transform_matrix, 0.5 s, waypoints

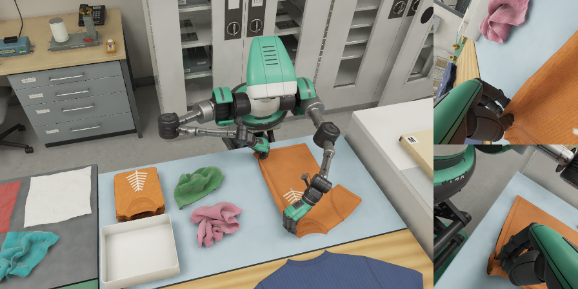R 329 -69 829, -17 -1 -99, -5 100 0, 0, tips 14 50 120, 21 56 125, 3 57 125, -12 52 122, -28 54 109. L 751 -43 827, 32 2 -95, -6 100 0, 0, tips 19 -47 121, 25 -60 126, 3 -54 124, -12 -51 122, -27 -53 109. Base. Camera 1444 -477 2077, -69 13 -71, 19 98 -1
right matrix: -0.984 -0.053 -0.167 0.329 -0.053 0.999 -0.006 -0.069 0.167 0.003 -0.986 0.829; gripper: 0.000; thumb: 0.014 0.050 0.120; index: 0.021 0.056 0.125; middle: 0.003 0.057 0.125; ring: -0.012 0.052 0.122; little: -0.028 0.054 0.109
left matrix: -0.945 -0.058 0.322 0.751 -0.056 0.998 0.016 -0.043 -0.322 -0.002 -0.947 0.827; gripper: 0.000; thumb: 0.019 -0.047 0.121; index: 0.025 -0.060 0.126; middle: 0.003 -0.054 0.124; ring: -0.012 -0.051 0.122; little: -0.027 -0.053 0.109
base: 0.000 0.000 0.000

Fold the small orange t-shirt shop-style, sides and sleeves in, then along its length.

right matrix: -0.984 -0.053 -0.168 0.329 -0.053 0.999 -0.006 -0.073 0.168 0.003 -0.986 0.829; gripper: 0.018; thumb: 0.016 0.028 0.125; index: 0.021 0.063 0.125; middle: 0.004 0.063 0.125; ring: -0.012 0.063 0.122; little: -0.028 0.065 0.109
left matrix: -0.945 -0.058 0.322 0.752 -0.055 0.998 0.016 -0.048 -0.323 -0.002 -0.947 0.827; gripper: 0.018; thumb: 0.015 -0.028 0.125; index: 0.021 -0.062 0.125; middle: 0.004 -0.063 0.125; ring: -0.012 -0.063 0.122; little: -0.027 -0.064 0.109
